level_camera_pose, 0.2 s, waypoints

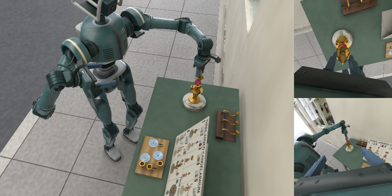R -186 688 730, 75 37 54, 56 6 -82, 110. L 301 982 1039, -1 100 -1, -66 -1 -75, 36. Base. Camera 1254, -1 76 65, 100 2 0
R454672433575537554556506418110 L575745510499600499434499425036 B500500500

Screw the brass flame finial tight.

L575745510500600500474500403036
